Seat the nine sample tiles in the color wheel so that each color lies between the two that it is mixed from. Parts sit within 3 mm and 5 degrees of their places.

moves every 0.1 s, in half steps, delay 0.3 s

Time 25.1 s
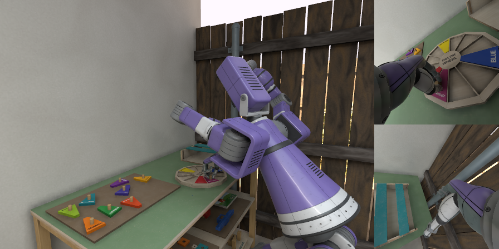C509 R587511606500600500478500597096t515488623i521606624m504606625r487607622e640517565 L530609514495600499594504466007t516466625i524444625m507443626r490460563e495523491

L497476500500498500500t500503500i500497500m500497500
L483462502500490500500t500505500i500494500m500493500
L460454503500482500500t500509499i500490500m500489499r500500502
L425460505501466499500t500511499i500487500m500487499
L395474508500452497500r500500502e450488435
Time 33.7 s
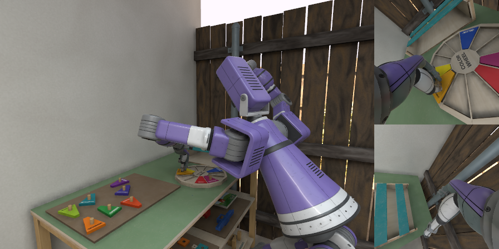C509 R587511606500600500478500597096t515488623i521606624m504606625r487607622e640517565 L493607536488599498468495406008t515465625i524442625m506444626r490460563e467533448

L494510500500500484500
L494510500500500484500e498516491
L494508500499500487500e497510497
hold
L499502501501500499500
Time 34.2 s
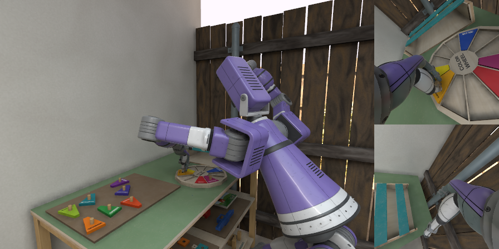C509 R587511606500600500478500597096t515488623i521606624m504606625r487607622e640517565 L494609536496600497467496406008t514465625i524442625m506444626r490460563e466536448

hold
hold
L500498500t501497499m500501500
L500496500t500499500
L500494500t500501500i500499500m500499500
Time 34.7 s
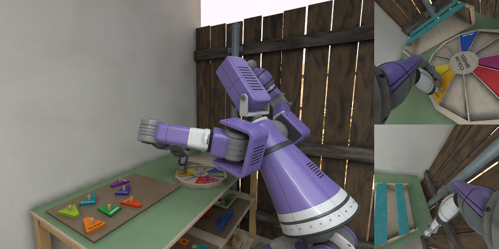C509 R587511606500600500478500597096t515488623i521606624m504606625r487607622e640517565 L494610536500600498467498406007t514465625i524442625m506444626r490460563e466537447

L500492500t500502500i500498500
L500486500t500502500i500497500m500498500
L497476497499498499500t500503500i500497500m500497500
L488462489499488499500t500505500i500494500m500493500r500500501
L476452482500474500500t500509499i500490500m500489499r500500502
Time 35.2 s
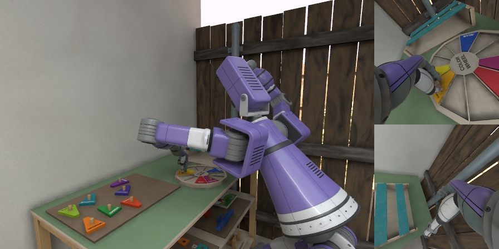C509 R587511606500600500478500597096t515488623i521606624m504606625r487607622e640517565 L494609536500600498467498406010t514467625i524441625m506443626r490460563e466537447

L459462469500456500500t501511499i500488500m500487499
L443474460500442500500m500490500r500500502e502472445
L438486454500436500500e501490443
L438492454500434500500e498512446
L437496457501434501500
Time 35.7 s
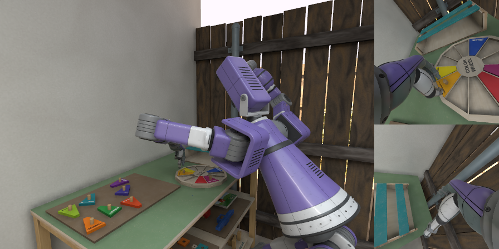C509 R587511606500600500478500597096t515488623i521606624m504606625r487607622e640517565 L488599532501600498486498401029t515475624i524431625m506432625r490460565e466531440

L436498455500434503500
L436498452499434501500
L439500455499436501500e501500477
L438502454499434501500e502496487
L439500455499434501500
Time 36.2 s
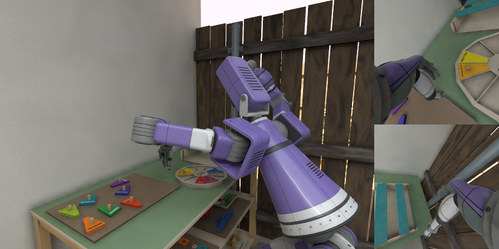C509 R587511606500600500478500597096t515488623i521606624m504606625r487607622e640517565 L469597518502600499551499414039t515480624i524426625m506426625r490460566e466533424

L438500454499434501500
L436502455499434501500
L436502455499434501500e499496508
L439502455499434501500e499494511
L438502454499432501500e498500515
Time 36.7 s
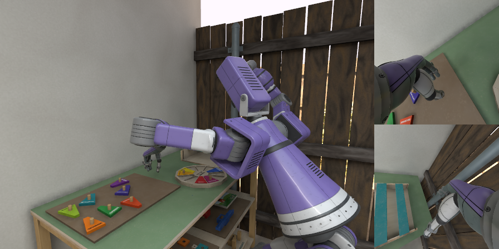C509 R587511606500600500478500597096t515488623i521606624m504606625r487607622e640517565 L454597507501600500589499454039t515480624i524426625m506426625r490460566e466533422

L438506454497434500500e497500518
L438508454497436500500
L439508455499436501500
L450512464499446501500
L463514474499462501500
